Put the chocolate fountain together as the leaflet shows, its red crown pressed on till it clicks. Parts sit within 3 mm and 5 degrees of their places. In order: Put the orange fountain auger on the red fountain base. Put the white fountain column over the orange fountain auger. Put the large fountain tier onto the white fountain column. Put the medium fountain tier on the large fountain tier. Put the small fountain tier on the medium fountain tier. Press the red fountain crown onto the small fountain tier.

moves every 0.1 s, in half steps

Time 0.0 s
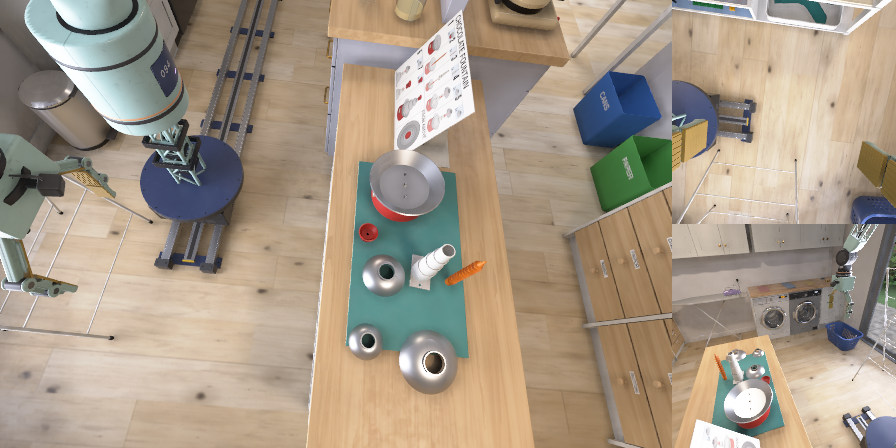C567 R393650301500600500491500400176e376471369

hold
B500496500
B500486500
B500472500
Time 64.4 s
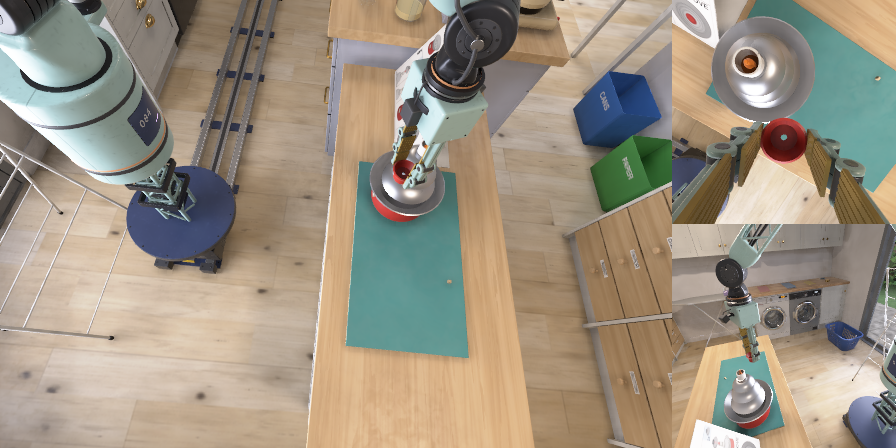C567 R551647349500600499532499405055e461491378

R555434568
R559458573
R558482572
R545504554
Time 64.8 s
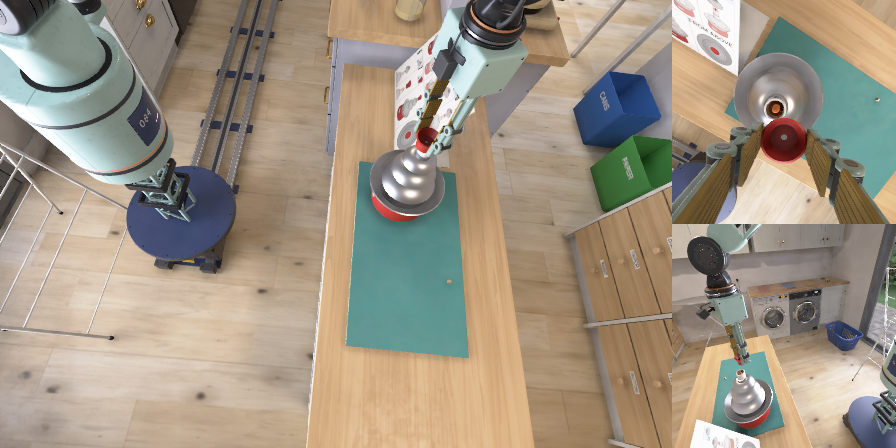C567 R563636364499600499532499405055e464492387

R527512535
R512510515
hold
hold
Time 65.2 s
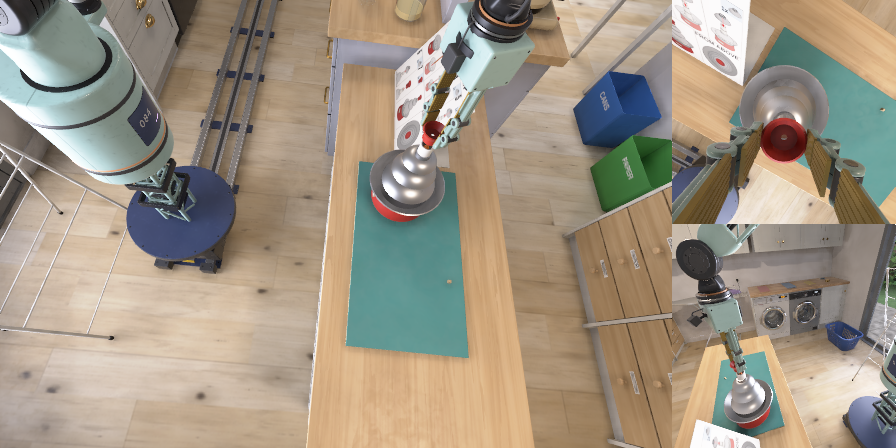C567 R566638368500600500532500405055e467494389

R500500500
R502502501
R500512500
R500522500
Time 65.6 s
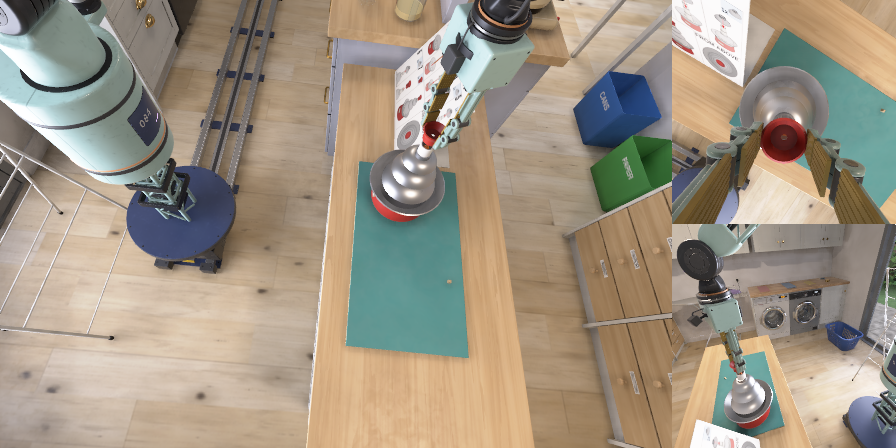C567 R566639368500600500532500405055e467494388

R500528500
R500526500
R500524500
R500522500
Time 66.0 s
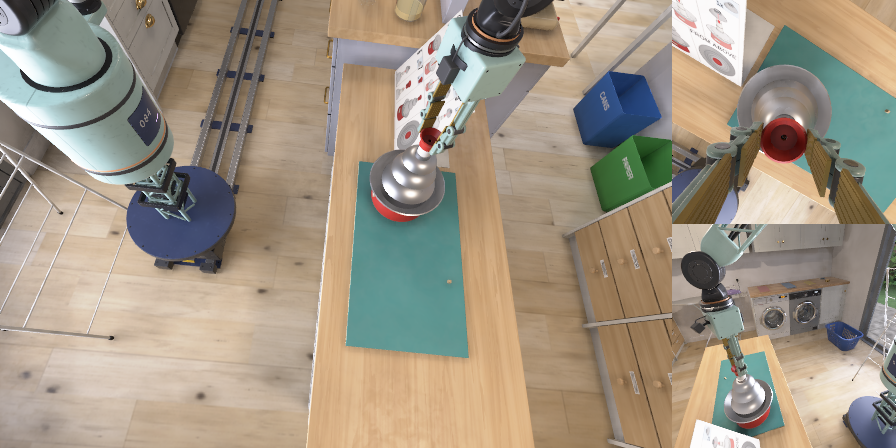C567 R566644368500600500532500405055e469496388

R500520500
R500518500
R500512500
hold
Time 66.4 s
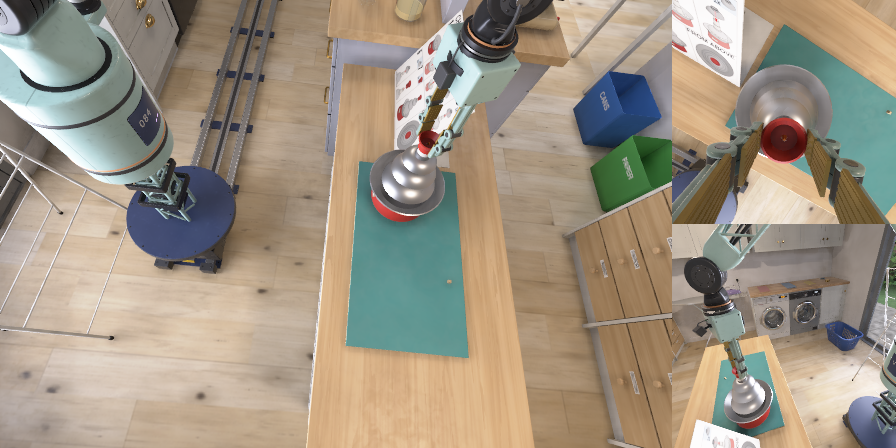C567 R566646368500600500532500405055e470497388

hold
R500500500
R500500500500500500500
hold
